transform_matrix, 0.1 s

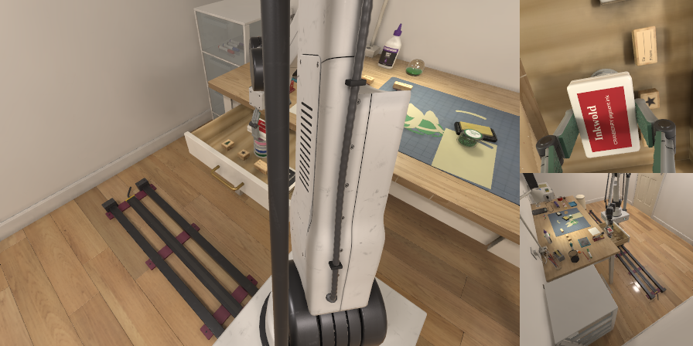R 461 -361 101, 0 0 -100, 1 100 0, 63. Base. Camera 33 141 606, 45 -50 -74, -75 -66 0
matrix: -1.000 0.008 -0.001 0.461 0.008 1.000 0.003 -0.361 0.001 0.003 -1.000 0.101; gripper: 0.063
base: 0.000 0.000 0.000

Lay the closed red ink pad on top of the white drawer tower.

matrix: -1.000 0.008 0.000 0.461 0.008 1.000 0.003 -0.361 0.000 0.003 -1.000 0.140; gripper: 0.059
